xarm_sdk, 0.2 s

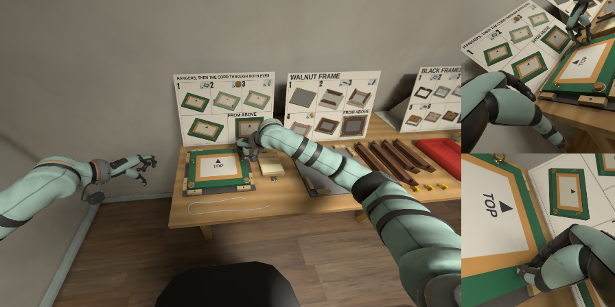R 540 -94 37, 0 -2 -100, 78 63 -1, 3, tips 25 30 103, 12 55 105, 5 37 63. L 434 226 100, 10 -33 -94, -81 52 -27, 31, tips 14 -9 105, 13 -68 92, 5 -37 63. Base. Head -5 42. Camera 135 -6 519, 66 -7 -75, -9 -100 1
right.set_servo_cartesian([540.2, -94.4, 37.0, -179.5, 0.8, 128.7])
right.set_gripper_position(29)
right.move_thumb(24.8, 30.4, 102.8)
right.move_index(12.5, 54.6, 105.5)
right.move_middle(4.5, 36.8, 62.8)
left.set_servo_cartesian([433.7, 226.0, 99.5, -163.8, -12.2, -126.4])
left.set_gripper_position(329)
left.move_thumb(14.2, -8.8, 105.0)
left.move_index(13.2, -68.4, 92.5)
left.move_middle(5.1, -36.7, 62.6)
base.move(0.0, 0.0, 0.0)
head.move(-5.0, 41.9)

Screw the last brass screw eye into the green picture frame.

right.set_servo_cartesian([541.0, -94.9, 39.5, -179.6, 0.0, 147.2])
right.set_gripper_position(75)
right.move_thumb(12.8, 25.4, 104.8)
right.move_index(11.6, 53.7, 105.4)
right.move_middle(4.4, 36.6, 62.6)
left.set_servo_cartesian([418.1, 176.6, 93.0, -165.6, -14.3, -121.0])
left.set_gripper_position(324)
left.move_thumb(12.9, -5.0, 95.1)
left.move_index(14.2, -58.4, 91.5)
left.move_middle(5.2, -36.3, 62.8)
